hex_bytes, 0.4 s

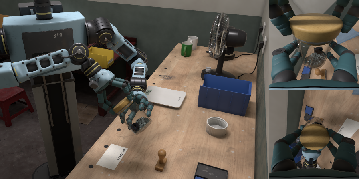R -41 482 769, 66 71 -25, -74 67 -4, 63, tips 19 -38 130, 19 41 131, -19 42 131, -19 -39 131. L 7 533 751, -5 6 -100, -72 69 8, 70, tips 19 42 131, 19 -44 131, -19 -44 131, -19 43 131. Camera 1527, 0 49 87, 100 -1 0

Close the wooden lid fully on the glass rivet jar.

7FA7FE82C8008008009048008008008008008008007FA7F380D80080080080080080080080080A800800800800800800800800800800800800
